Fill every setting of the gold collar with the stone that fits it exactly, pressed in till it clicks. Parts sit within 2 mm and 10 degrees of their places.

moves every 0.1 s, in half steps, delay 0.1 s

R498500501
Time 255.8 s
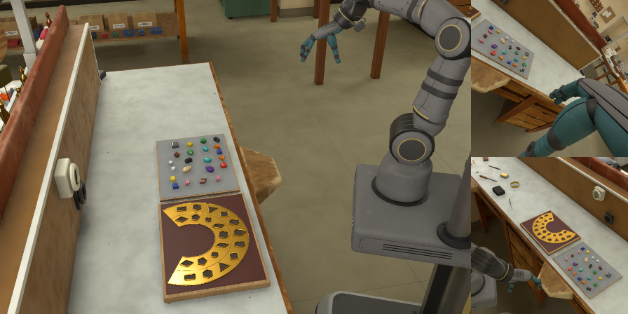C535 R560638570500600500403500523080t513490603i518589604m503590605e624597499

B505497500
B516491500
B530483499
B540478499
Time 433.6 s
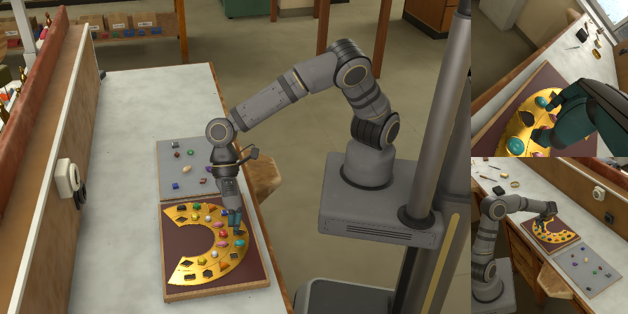C535 R496689459499600508511508401018t512519604i512562606m505536562e560606492

R470498620497518499500
R468498621496518500500
R469500623496518500500
R469500623496518500500
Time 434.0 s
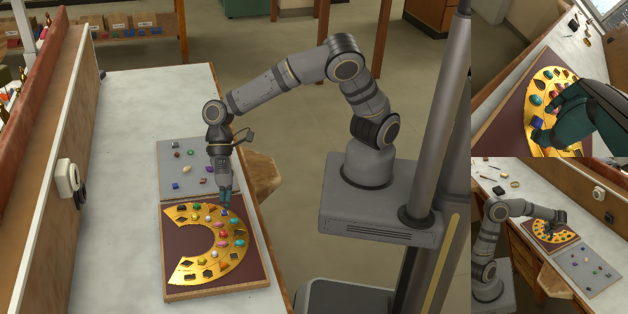C535 R490688479500600506500506400017t512519604i512560605m505536562e557606498

R469500623497518499500e468514526
R469500623497518499500e465520525
R469504623496518502500e460524528
R468508621496518502500
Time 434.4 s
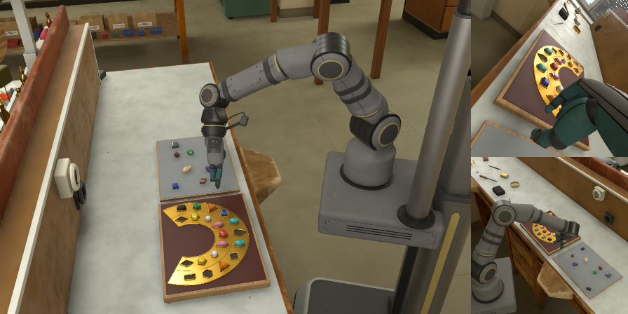C535 R485689501501600503489503401017t512519604i512560605m505536562e551609503

R472514610496518502500
R476518595496518502500
R482522570496516502500
R489522547498512501500
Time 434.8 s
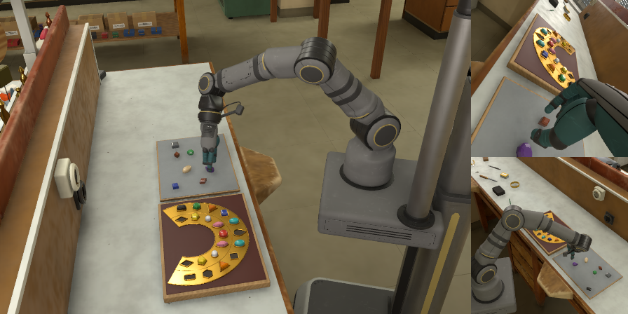C535 R480691519500600501478501402017t512519604i512560605m505536562e544613510

R494514525500508500500
R499508512500504500500
hold
hold
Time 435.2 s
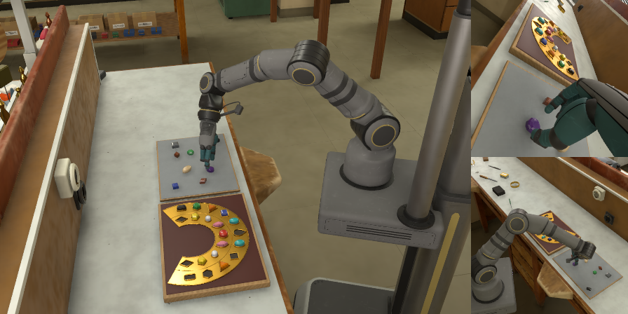C535 R479694523500600500473500404017t512519604i512560605m505536562e542614511

hold
R500508500500498500500
R498516501
R498522501500498500500
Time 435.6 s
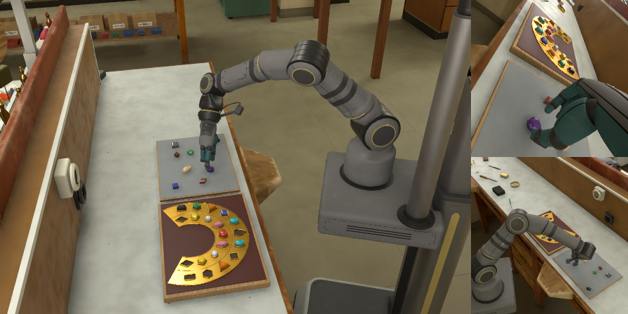C535 R479695524500600500474500403017t512519604i512560605m505536562e542615511

R498524501
R500520500
R501514502
R501508502
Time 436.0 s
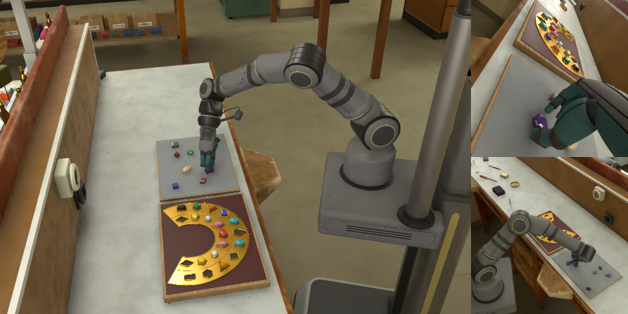C535 R479698523500600500474500403017t512519604i512560605m505536562e541616511

hold
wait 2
Rt500504500i500495500
hold
Ri500495500
